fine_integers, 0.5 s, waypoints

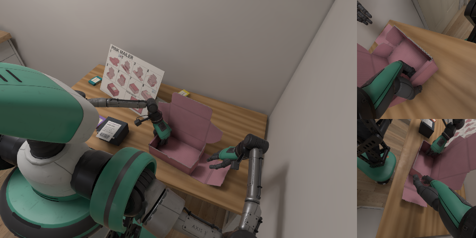R 329 -453 154, -12 -28 -95, 34 89 -30, 29, tips 60 95 80, 24 139 102, 4 139 115, -17 126 113, -34 94 104. L 438 -89 22, 8 21 -98, 33 92 22, 5, tips 15 -34 124, 23 -55 125, 6 -53 123, -10 -43 56, -22 -42 51. Base. Camera -160 -376 937, 64 20 -74, 37 -93 6
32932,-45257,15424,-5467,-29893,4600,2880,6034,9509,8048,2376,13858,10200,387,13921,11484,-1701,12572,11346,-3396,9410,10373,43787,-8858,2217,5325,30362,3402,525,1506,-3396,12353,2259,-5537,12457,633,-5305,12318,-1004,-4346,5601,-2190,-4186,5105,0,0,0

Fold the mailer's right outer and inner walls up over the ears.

33492,-48585,15191,-5093,-29841,5344,2978,5656,10344,7454,2679,14353,9684,407,15317,10199,-1717,14530,9727,-3988,12277,8469,43844,-8710,1611,5344,30376,3448,0,1368,-5197,11719,2175,-4816,12207,531,-4924,12116,-1008,-4286,5634,-2167,-4178,5166,-1,3,-2
